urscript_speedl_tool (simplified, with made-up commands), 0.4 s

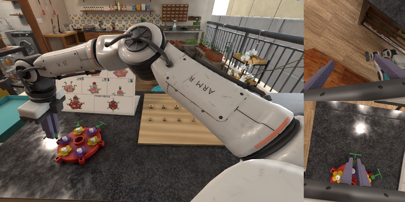R -366 370 331, -25 97 1, 4 0 100, 11. L -494 159 -136, 0 100 0, 76 0 65, 128. Base. Head -40 34. Camera 437, 0 56 83, 100 0 0

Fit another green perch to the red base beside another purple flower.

right: speedl(in_tool([0.000, 0.000, 0.004, 0.00, 0.00, 0.01]), a=5)
right: rq_move(255)
left: speedl(in_tool([0.000, 0.000, 0.000, 0.00, 0.00, 0.00]), a=5)
left: rq_move(0)
set_base([0.000, 0.000, 0.000])
set_head([0.00, 0.00])
